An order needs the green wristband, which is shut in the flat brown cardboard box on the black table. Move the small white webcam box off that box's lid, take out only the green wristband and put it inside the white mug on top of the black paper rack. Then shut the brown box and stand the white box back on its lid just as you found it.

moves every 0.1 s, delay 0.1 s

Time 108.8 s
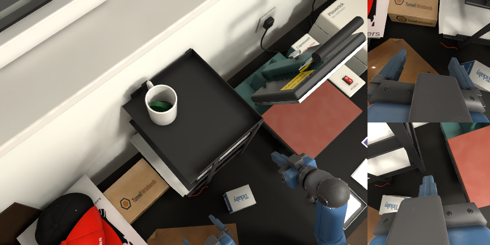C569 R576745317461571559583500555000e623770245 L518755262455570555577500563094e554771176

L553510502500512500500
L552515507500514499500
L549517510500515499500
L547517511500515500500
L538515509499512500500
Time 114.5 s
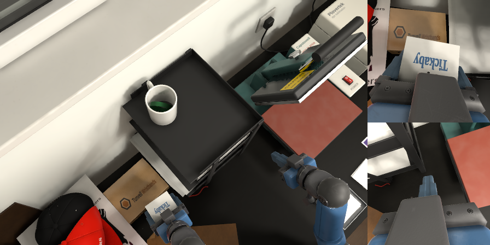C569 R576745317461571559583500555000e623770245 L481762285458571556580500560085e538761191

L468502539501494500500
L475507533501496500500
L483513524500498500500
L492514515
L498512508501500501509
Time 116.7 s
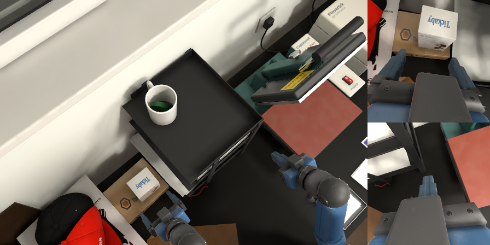C569 R576745318461571559583500555000e623770245 L484760279455571554576500565094e540764188

L513523461495505496500
L511523465495505496500
L508518473496504497500
L505512482497503498500
L502506491
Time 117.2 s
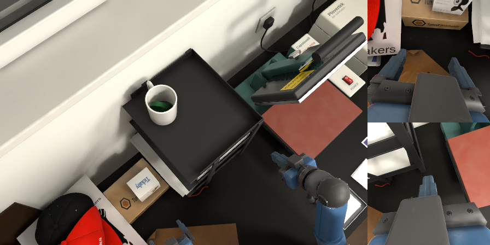C569 R576745317461571559583500555000e623770245 L490771259463577551581500559094e545771173

L501502497
hold
L500500500
L500501500500500500460
L500506500500500500460
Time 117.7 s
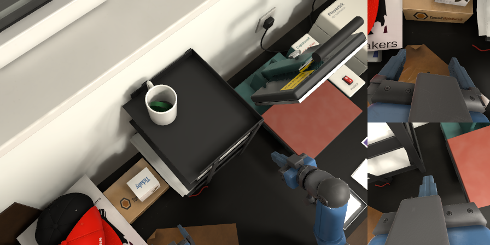C569 R576745317461571559583500555000e623770245 L491773257464578551582500557094e546772171

L500511500500500500460
L500514500500500500460
L500515500500500500460
L500514500500500500460
L500514500500500500460
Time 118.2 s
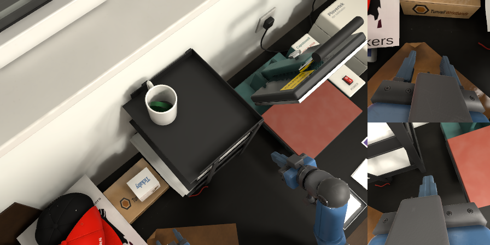C569 R576745317461571559583500555000e623770245 L491780257464579550582500557043e548773168

L500513500500500500460
L500511500500500500471
L500509499
L500507499
L500505500
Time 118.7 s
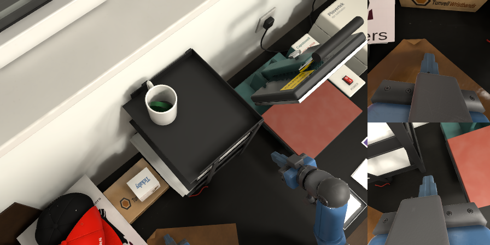C569 R576745317461571559583500555000e623770245 L491785257464578551582500557000e549774165

hold
L496505504
L492505509
L490505512
L489505512
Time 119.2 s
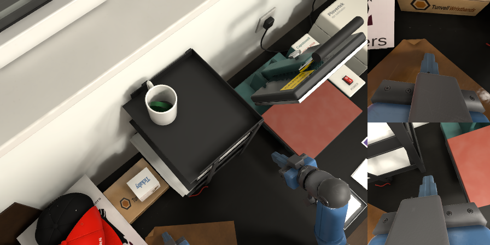C569 R576745317461571559583500555000e623770245 L489785260464578551582500557000e548773167

L489505512
L490503511
L494494506
L498483501500500500540
L503469497501500501540
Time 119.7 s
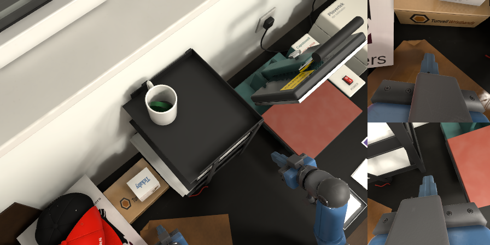C569 R575745318461571559583500555000e623770245 L484784264464579551582500557000e544771173

L506461494502500502540
L508456491505500503540
L508456490506500504540
L507465492505500503540
L505476495504500502540
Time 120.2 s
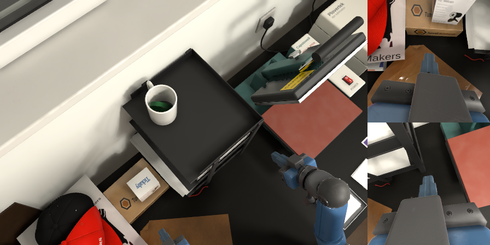C569 R576745317461571559583500555000e623770245 L488762260460573556582500557002e543770175

L502488497502500501540
L500496499500500501537
hold
hold
hold
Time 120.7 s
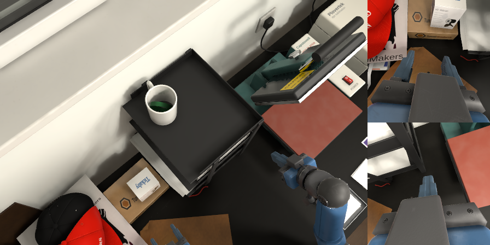C569 R576745317461571559583500555000e623770245 L489757259459571558582500557060e543770175

hold
R500500500500500500540
R500500500500500500540
R500500500500500500540
R500500500500500500540
R500499500500500500540
R500499499500500500528
hold
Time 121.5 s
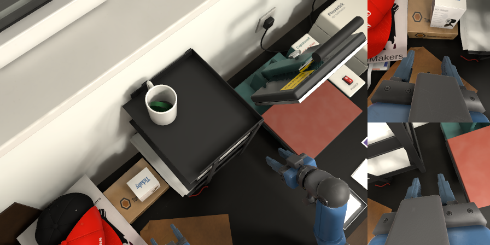C569 R575745318461571559583500555054e623770245 L489757259459571558582500557060e543770175

hold
hold
hold
hold
hold
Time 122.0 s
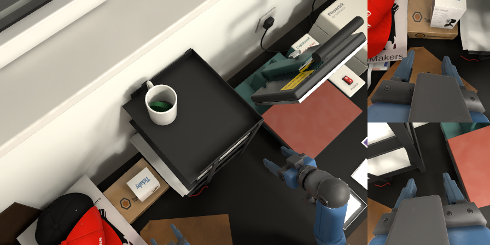C569 R575745317461571559583500555060e623770245 L489757259459571558582500557060e543770175

hold
hold
hold
hold
hold
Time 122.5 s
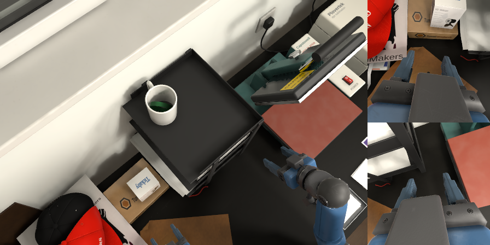C569 R575745317461571559583500555060e623770245 L489757259459571558582500557060e543770175

done
